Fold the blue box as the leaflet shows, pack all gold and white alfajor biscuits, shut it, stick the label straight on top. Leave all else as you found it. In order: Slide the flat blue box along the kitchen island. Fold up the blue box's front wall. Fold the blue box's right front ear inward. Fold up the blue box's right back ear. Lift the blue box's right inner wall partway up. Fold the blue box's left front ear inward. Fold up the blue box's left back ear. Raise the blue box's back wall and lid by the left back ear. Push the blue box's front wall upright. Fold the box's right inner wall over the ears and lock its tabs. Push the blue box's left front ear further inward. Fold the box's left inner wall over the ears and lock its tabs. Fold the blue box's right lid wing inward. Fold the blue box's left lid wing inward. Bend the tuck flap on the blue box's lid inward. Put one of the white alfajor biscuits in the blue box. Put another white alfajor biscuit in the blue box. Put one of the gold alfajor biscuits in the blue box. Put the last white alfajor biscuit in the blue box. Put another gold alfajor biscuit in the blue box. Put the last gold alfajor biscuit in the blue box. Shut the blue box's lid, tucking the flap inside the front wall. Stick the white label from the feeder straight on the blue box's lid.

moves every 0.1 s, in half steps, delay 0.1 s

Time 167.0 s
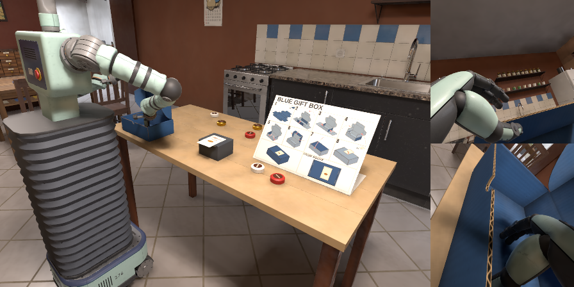C524 R411633585500600501466499594068t512499604i518580606m504579605e458557509 L398563608593536490463583457034t513484605i518437605m503437605e279589605

R503466497502498501500t500499500i500501499m499502500 L481486513498504514500t500508500i500492500m500493500
R505426498t500497500i500502499m500503500 L463474525492506527500t500513500i500487500m500487500
R505406489504498502500t500496500i500503500m500503501 L455468528492506534500t500517500i500484500m500484500
R504410480504498502500i500503500m500503500 L456470526492506534500t500514500i500487500m500486500
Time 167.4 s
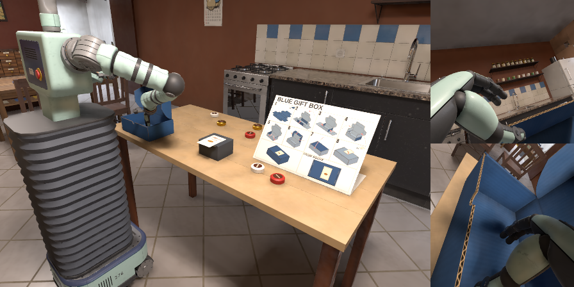C524 R412622585499600502465498594071t512497605i518581605m504581605e460552508 L392560612586548486451575456053t513493605i518428605m503428605e274579618

R507434475504498500500 L465476520494504528500e472418549
R509458474 L481480513496500518500e494504493
R511468474502500501500 L488484512495500515500e525598434
R512470477502500501500 L487484514495500515500e569648393
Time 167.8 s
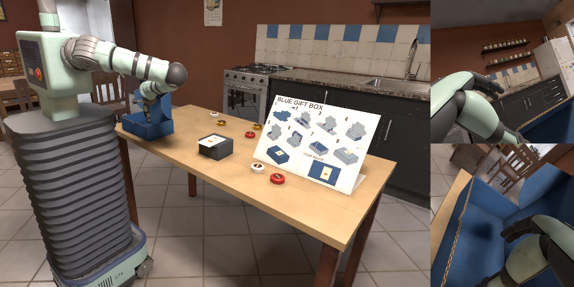C524 R414610580499600505464495593075t512495605i518583605m503583605e465542501 L385556617576563482437562454075t513504605i518417605m503417605e268564628

R518472475502500501500 L478488510495506515500e601636385
R538480458500500500500 L466486513496510524500e559546469
R559490441499500497500 L458478525497508531500
R571494448498504495500 L461474540500508535500
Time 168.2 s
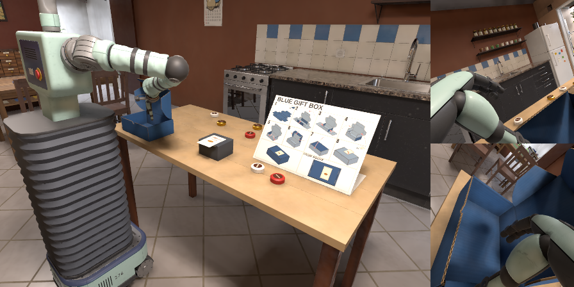C524 R421605572499600506465494593075t512495605i518583605m503583605e466535493 L379553620563573476426550455075t513504605i518417605m503417605e282586612

R577498468498510495500 L463478549504510535500
R577498510498516495500 L469484556512512532500e478416565
R571498547498522495500 L476488559518514528500e491434546
R566500564500526496500 L482492560523516523500
